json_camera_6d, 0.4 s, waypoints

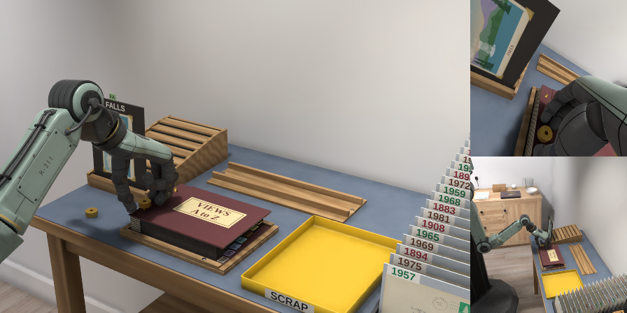R -171 80 1294, 2 91 41, 77 -28 58, 36, tips 19 29 149, 31 84 150, 8 83 149, -13 49 80. Base. Camera 666, -2 -91 -41
{"arm": {"position": [-0.171, 0.080, 1.294], "rotation": [-0.640, -0.308, 0.704, 0.768, -0.275, 0.578], "gripper": 0.036, "thumb": [0.019, 0.029, 0.149], "index": [0.031, 0.084, 0.150], "middle": [0.008, 0.083, 0.149], "ring": [-0.013, 0.049, 0.080]}, "base": [0.000, 0.000, 0.000]}

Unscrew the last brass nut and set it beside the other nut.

{"arm": {"position": [-0.172, 0.079, 1.294], "rotation": [-0.640, -0.308, 0.704, 0.768, -0.275, 0.578], "gripper": 0.017, "thumb": [0.019, 0.040, 0.149], "index": [0.031, 0.073, 0.150], "middle": [0.008, 0.072, 0.150], "ring": [-0.013, 0.049, 0.080]}, "base": [0.000, 0.000, 0.000]}
